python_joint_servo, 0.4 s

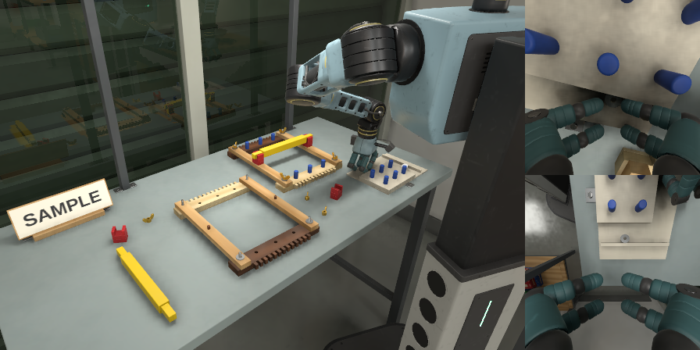R joints 71 63 -97 123 -111 75 -140, 367 -221 107, 0 0 -100, 92 39 0, 19, tips 19 -18 109, 19 18 109, -19 18 109, -19 -18 109. L joints 64 9 -105 79 -113 68 -155, 400 -14 -3, -1 0 -100, -61 79 0, 18, tips 19 17 108, 19 -18 109, -19 -18 109, -19 18 109. Torso joints 801. Base. Camera -566 653 641, 82 -27 -50, -31 -95 1
right.servo_j([1.236, 1.108, -1.693, 2.151, -1.940, 1.304, -2.442])
right.gripper.move(0.019)
right.move_thumb(0.019, -0.018, 0.109)
right.move_index(0.019, 0.018, 0.109)
right.move_middle(-0.019, 0.018, 0.109)
right.move_ring(-0.019, -0.018, 0.109)
left.servo_j([1.115, 0.162, -1.825, 1.379, -1.979, 1.189, -2.705])
left.gripper.move(0.018)
left.move_thumb(0.019, 0.017, 0.108)
left.move_index(0.019, -0.018, 0.109)
left.move_middle(-0.019, -0.018, 0.109)
left.move_ring(-0.019, 0.018, 0.109)
torso.move(0.801)
base.move(0.000, 0.000, 0.000)

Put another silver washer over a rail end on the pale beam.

right.servo_j([1.237, 1.110, -1.693, 2.152, -1.939, 1.304, -2.443])
right.move_index(0.019, 0.017, 0.109)
right.move_middle(-0.019, 0.018, 0.110)
left.servo_j([1.111, 0.159, -1.829, 1.381, -1.986, 1.186, -2.695])
left.gripper.move(0.010)
left.move_thumb(0.019, 0.013, 0.110)
left.move_index(0.019, -0.013, 0.109)
left.move_middle(-0.019, -0.013, 0.109)
left.move_ring(-0.019, 0.013, 0.110)
